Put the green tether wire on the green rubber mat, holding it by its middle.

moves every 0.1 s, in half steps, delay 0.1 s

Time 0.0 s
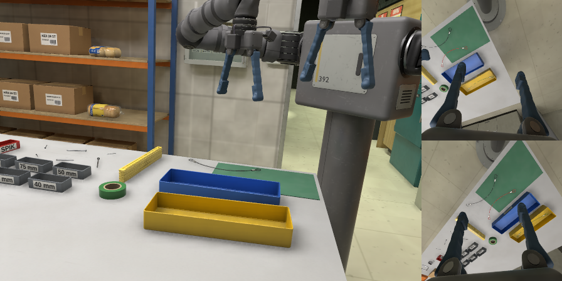C515 R518529471500600500564500423124e479485541 L562513419500600500564500423124e623473368

hold
R499502494500502500500 L499504497
R498508485499506497500 L495510492500496500500
R495516464499512494500 L491520485501492498500
R492524441497518493460 L484532476502488497460
R488534414496524491460 L477548465502484497460
R486546390494532487460 L470562453502480497460
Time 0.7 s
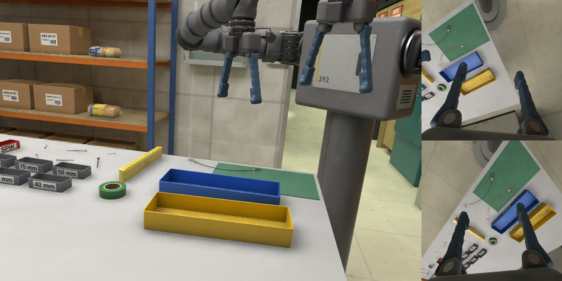C515 R518531466502600499560498420108e479487538 L561515418501600501567500425108e623475367

R482554371495538482460 L464574444503476495460
R480560360495542482460e526566410 L458586436503472495460
R478560354496544481468e533566405 L455592429504470493476
R479562352496546481500e540564402 L454596426503468495500
R480562351497546479500e548556400 L452598425503468495500
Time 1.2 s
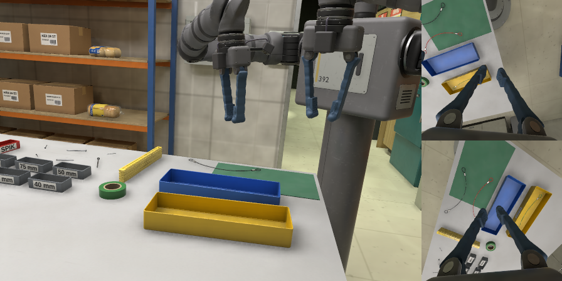C515 R514541441513599495537491408019e483498522 L554530406505600504578499438026e623483366

R480562351498546480500e558548397 L453598428501468494500
R479562352498544480500 L455596429501470494500
R480560355500544481500 L459588434501472494500
R481554368500540481500 L463576442500474496500
R484546386501534484500 L469564452499478497500
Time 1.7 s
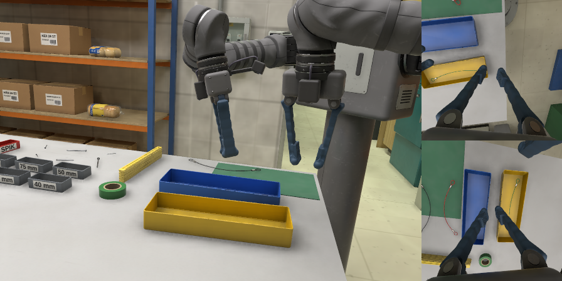C515 R510552414525596491508488401018e495506500 L545548393509599507589496454026e619493367

R487536412500526488500 L476548463499484497500
R490526437500520493500 L483534475498488499500
R495516459 L489520484
hold
hold
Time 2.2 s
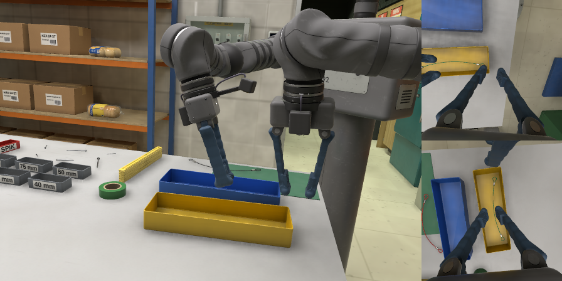C515 R508560395533594487487491401018e509505483 L540559385510599509594493466026e616498368

L498502499500500500500
hold
hold
R500510500 L500512500e502514501
R501524498 L503524499
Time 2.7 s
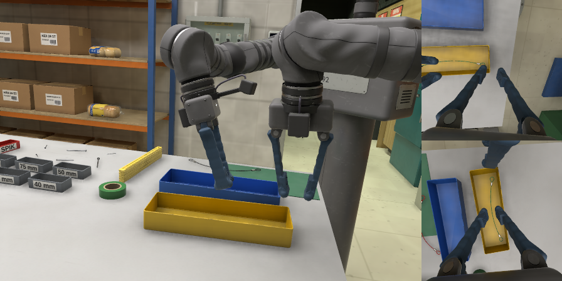C515 R507561393532594486485490402018e510504482 L539560384510599509594493467026e615498368

R502546497 L504548498
R503566495 L502568497
R502576497 L501580498
R501578498 L501578498
R500566500 L500564500
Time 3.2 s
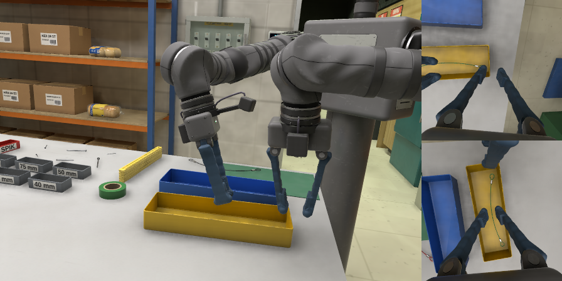C515 R508570392532594486486490402018e512509481 L540570384511599509594493467026e616504368

R500552500 L500548500
R501536498 L500536500
R501528498 L502528501
L500518500
hold
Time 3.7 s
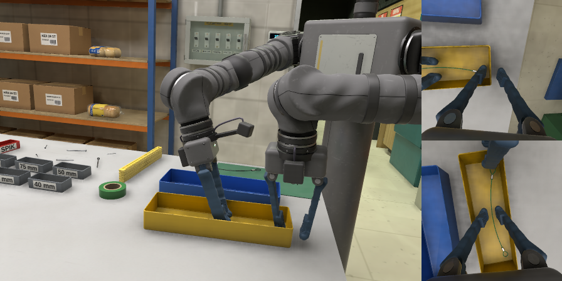C515 R508580392532594486485490402018e515513480 L540580384511599509594493467026e616509369

hold
hold
R499504502 L500504500
R499508502 L500506500
hold
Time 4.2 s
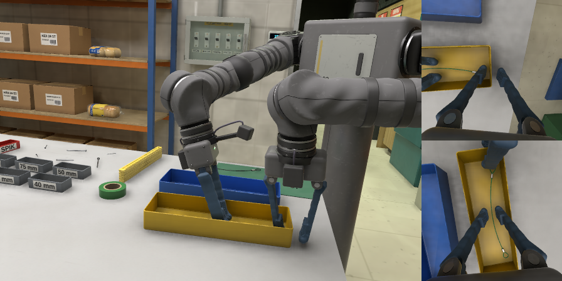C515 R508581392532594486485490402018e516513480 L540581384510599509594493467026e616510369

hold
R500508500500500500482
hold
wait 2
R498506499
hold
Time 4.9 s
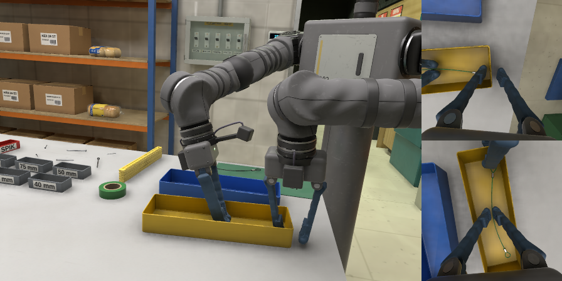C515 R508582392532594486485490402005e516513480 L540581384510599509594493467026e616510369

L502500501
L502490501
R500500500 L502476501
R499492497 L500448500e500478496
R500480493 L499420497e501464494
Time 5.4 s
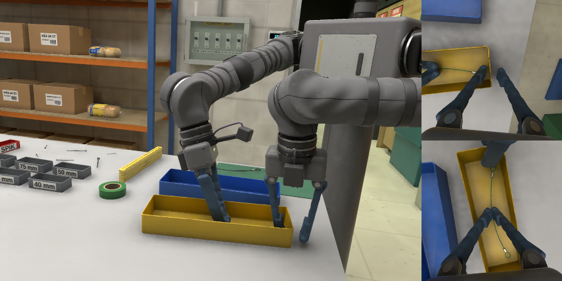C515 R508582392532594486485490402000e516513479 L540581384510599509594493467026e616509369

R498458485 L500390486
R498438477 L500374469
R497422475 L500380432
R498430480 L502402407
R499454490e521466482 L502436418
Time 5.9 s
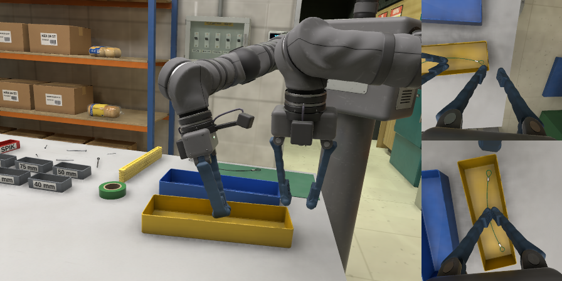C515 R507575390532594485485490402000e521506474 L540562381510599509594493467026e616498368

hold
L500488481
R500498500
Re499502502
hold
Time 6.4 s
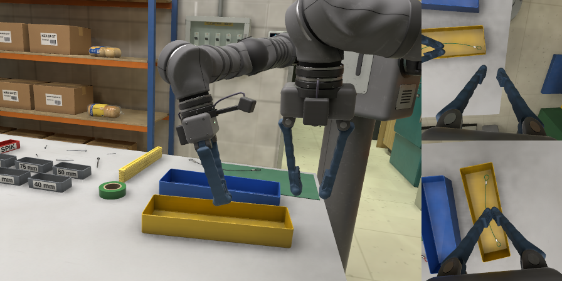C515 R507568388532594485485490402000e524501472 L540552369510599509594493467026e617492367

hold
hold
R500492500 L491502506499488502500
R500482500 L480504513497472505492
R496464500 L463510524495450508500
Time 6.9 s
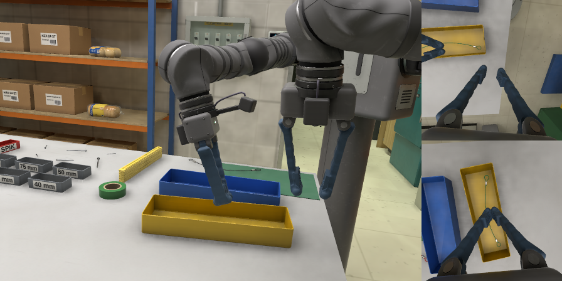C515 R507567388532594485485490402000e524501472 L540552369510599509595493468026e616492367

R490454501500504500526 L449512532495432511500
R474456500497520501500 L444514536497426512500e483550508
R458468499497540501500 L443512535499426513500
R443480500496556500500 L445514534499428513500
R433490498494568499500e428544566 L442514537502422515500
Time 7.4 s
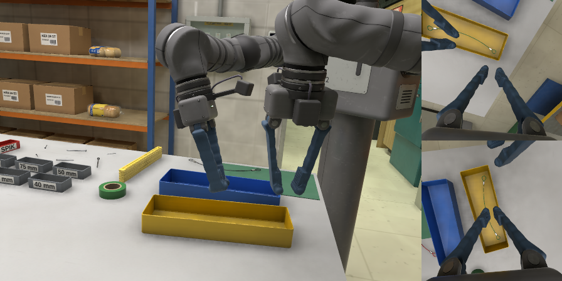C515 R504560388530594482477489403021e517500476 L531554375500600508599499510018e614499369

R421496498492576497500e438550565 L437516541504414517500
R413498500489582495500 L431516542508408517500
R409498497486582491500 L430516544511406516500
R409498497484582488500 L430516544514406518500
R411498499482580487500 L430516544516408520500e476552523
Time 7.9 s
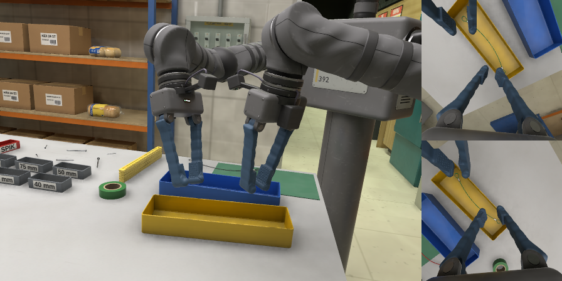C515 R488559388518592465432486428026e504509489 L518557383485599507576507564018e609510372

R417498500483574485500 L431516542519410519500e480540521
R427500499483564485500 L435514539520416517500e481534519
R443500500486550489500e485524531 L448510534519432514500e484528518
R461500499489534491500e488514523 L463508524514450511500e490522512
L478504512e497512505
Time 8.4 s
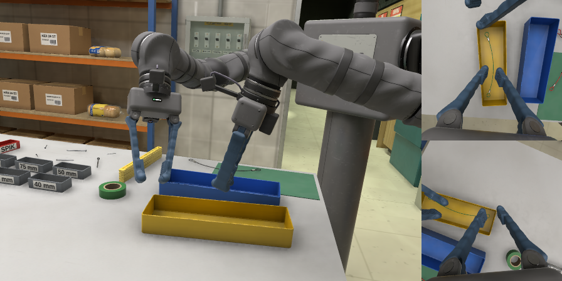C515 R472558387506586449405489471026e499516497 L504560391470595505525503597018e604518376

R491500499497508498500 L490502508504486505500
L496502502
hold
L500500500500500500500
L500500500
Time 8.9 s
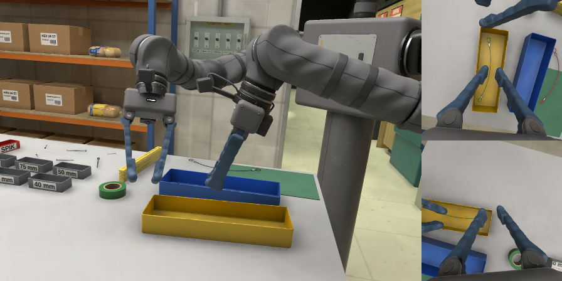C515 R470558387503584446403490479026e498517499 L502561393466594504512500599018e604520377

R500506500 L500506500
R502516501 L502516501
R502538501 L502534501
R502558501 L502554501
R502574501 L502570501
R502580501 L502578501
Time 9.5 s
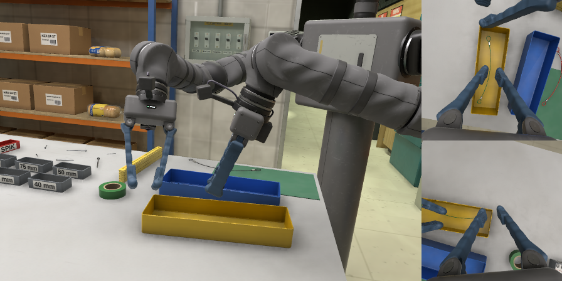C515 R470562387503584446403490479026e499519499 L502564393466594504513500599018e604522378

R502570501 L500570500e510526506
R500558500 L501558498e508516503
R500542500 L501544498e507508500
R500534500 L502534501
R500528500 L500528500
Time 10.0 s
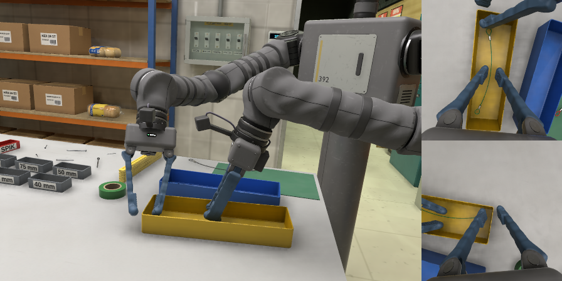C515 R470576387503584446403490479026e502525499 L502578393466594504513500599018e606527379

R500524500 L500524500
R500518500 L500518500
hold
hold
hold
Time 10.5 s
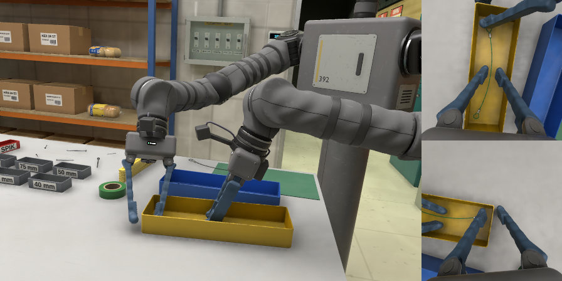C515 R470580387503584446403490479026e502527499 L502582393466594504513500599018e607529379

L500510500500500500491
L500510500500500500491
L500510500500500500491
hold
L500508500501500498487
L500508500
hold
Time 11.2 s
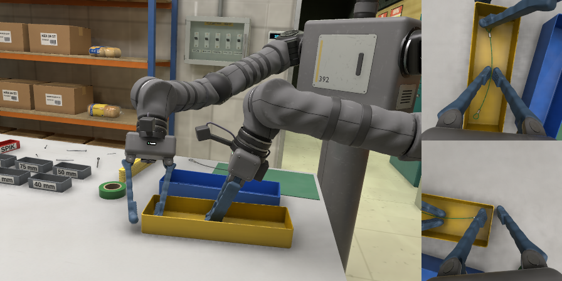C515 R470580387503584446403490479026e503527499 L502582393466594504513500599000e607529379

hold
R500506500
R500496500
R500480500 L500504500
R500452500 L499496497
R498420503 L499486494
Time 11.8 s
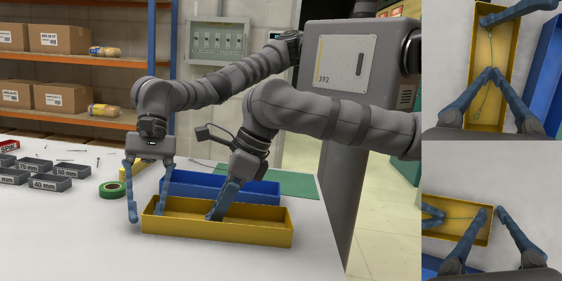C515 R470580387503584446403490479026e502526499 L502582393466594505513500599000e607529379

R495392508 L497468489
R490378524e465454523 L498450485
R477382552e455462545 L498436477
R465398578 L497428475
R462420587 L497422479
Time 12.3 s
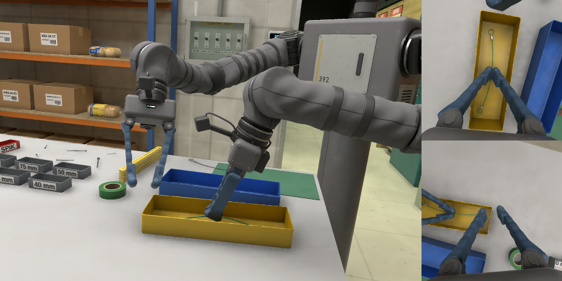C515 R469559391503584446403490479026e496519503 L502576391466594505513500599000e606525378

R466440580 L497420486
R476458561 L500426493
R483472542 L499434494
R491486522 L499452497
L501466498
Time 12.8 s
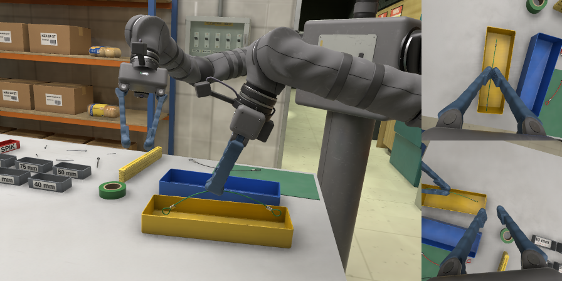C515 R463547405503584446403490479026e488515516 L501561388466594505513500599000e605516375

hold
L500492500
R500500500
hold
hold
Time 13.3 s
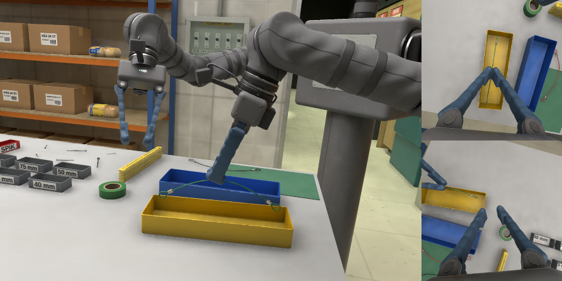C515 R462546406503584446403490479026e488515517 L501556388466594505513500599000e604513375

hold
hold
hold
L505498508
L510494518
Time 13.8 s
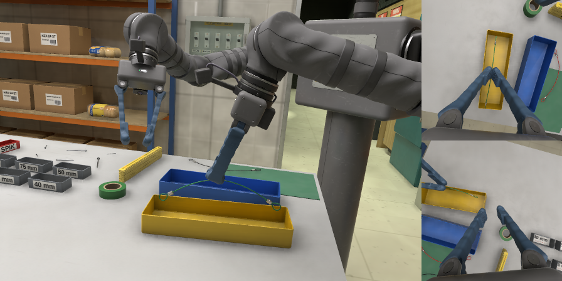C515 R462546406503584446403490479026e488515517 L501556388466594505513500599000e604513375

L517490537
L527488555e511508497
L537490580500504500500e514512497
L545492597500510500500e514514497
L553496611500514500500e511514497
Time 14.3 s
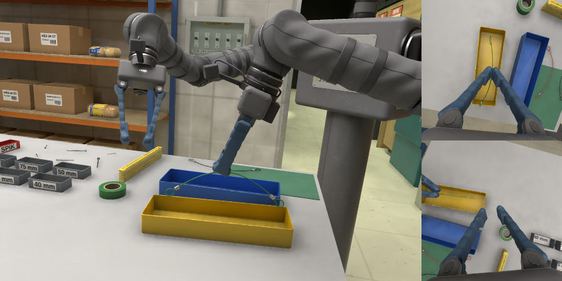C515 R462546406503584446403490479026e488515517 L505554396466594505513500599000e606514374

L558500619501516498500e506514501
L562502624501516498500
L561504625501516498500
L561504628501518498500
L560504627501518498500
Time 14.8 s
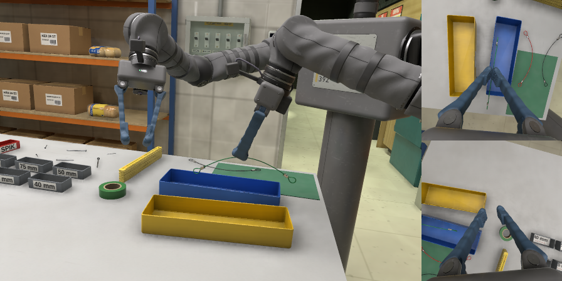C515 R462546406503584446403490479026e488515517 L517554419466594507523501597000e608517374

L560502627501518498500
L559504624501518498500e467516522
L555512615501516498500
L549526599501514498500e472518522
L538548576e483516515
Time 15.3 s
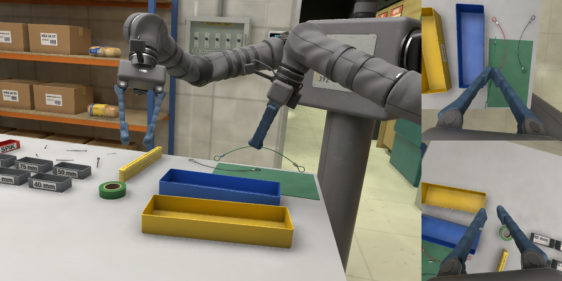C515 R462546406503584446403490479026e488515517 L527555442468594511533501594000e602519378

L527564555e495524511
L517574537e506524506
L512572526502502501500e510520504
L509564520
L508556517
